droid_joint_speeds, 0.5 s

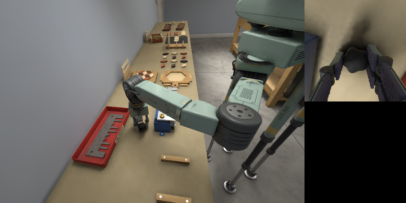R joints -40 100 89 105 80 88 -142, 703 -115 25, 0 0 -100, 97 -23 0, 36. Torso joints 618. Base. Camera 776 344 565, -22 -73 -65, -93 36 -8

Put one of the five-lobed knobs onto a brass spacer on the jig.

[-0.01, 0.07, -0.09, -0.01, -0.09, 0.06, -0.03, 1.00, 0.000, 0.000, 0.000, 0.000]
